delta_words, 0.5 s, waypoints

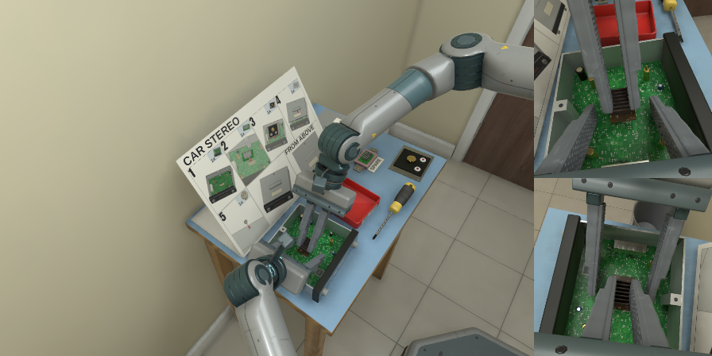R 42 762 431, -28 88 -38, -81 0 58, 19. L 39 790 427, 44 66 60, 81 0 -59, 70. Base. Camera 815, -5 77 64, 100 7 0

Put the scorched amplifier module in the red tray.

R up 8 near 1 tipaway 0 close 19 L down 5 near 1 tipnear 1 B500500500
